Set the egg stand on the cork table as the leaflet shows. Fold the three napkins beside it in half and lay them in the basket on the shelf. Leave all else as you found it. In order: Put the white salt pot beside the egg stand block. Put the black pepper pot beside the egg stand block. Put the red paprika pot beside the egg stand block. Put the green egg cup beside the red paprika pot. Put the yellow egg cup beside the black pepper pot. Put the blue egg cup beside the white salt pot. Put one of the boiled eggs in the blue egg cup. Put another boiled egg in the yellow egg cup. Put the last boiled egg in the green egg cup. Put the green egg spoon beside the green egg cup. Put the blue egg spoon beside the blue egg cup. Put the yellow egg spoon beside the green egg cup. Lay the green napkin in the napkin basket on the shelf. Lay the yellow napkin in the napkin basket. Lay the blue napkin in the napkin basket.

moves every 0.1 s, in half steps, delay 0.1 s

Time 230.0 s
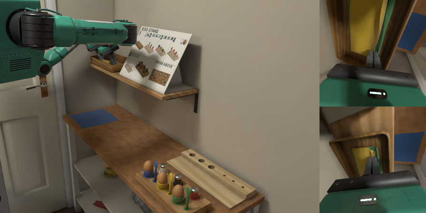C521 R429595665530593523426537445002e457537570 L404595702530593522425537445002e327593638

hold
hold
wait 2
R499498496500500500510 L499498496500500500510
R499498496500500500508 L499498498500500500508
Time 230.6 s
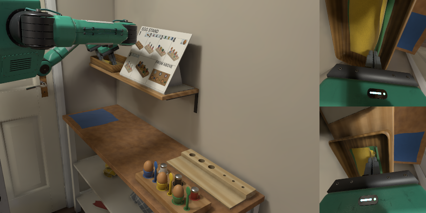C521 R429595665530593522426537445005e457537570 L404595702529593522425537445004e327593638

hold
R499498498500500500497
L499498496
R499496496500500500506
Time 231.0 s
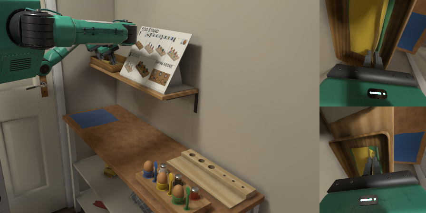C521 R429595665530593522426537444004e457537570 L404595702529593522425537444010e327593638

hold
R499498498500500500497
hold
hold
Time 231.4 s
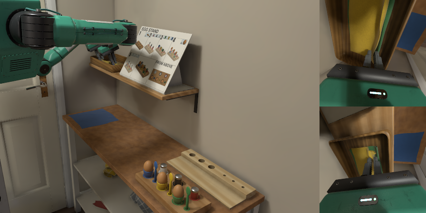C521 R429595665530593522426537444005e457537570 L404595702529593522425537444010e327593638

R501498496500500500505
hold
hold
hold
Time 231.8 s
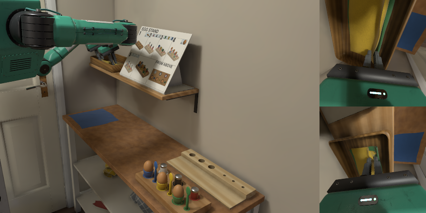C521 R429595665530593522426537444010e457537570 L404595702529593522425537444010e327593638

R499498498500500500510 L499498498502500499509
hold
L499498496
hold
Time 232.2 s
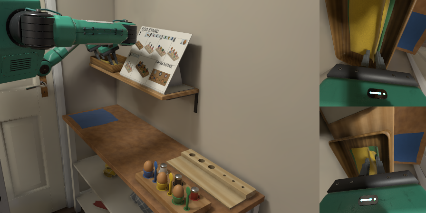C521 R429595665530593522426537444020e457537571 L404595702530593523425537445019e327593637

hold
R499498496
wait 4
R496488495502500499500 L496488495499500498500e506504505
R491478492503500497500 L491478492501500496500e504506505
R489470491505500494500 L491470490503500495500e499502504
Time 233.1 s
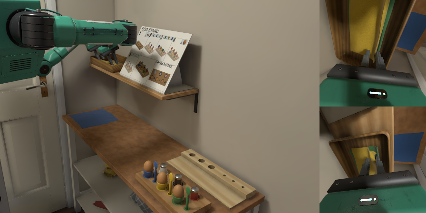C521 R429594665530593522426537445020e457537570 L403595701530593522426538445019e327594638

R488468489505500494500 L488468489505500494500
R488472487503500495500 L488470487
R488470489503500495503 L488472489503500495503
R486470487505500494500 L488470487504500493500
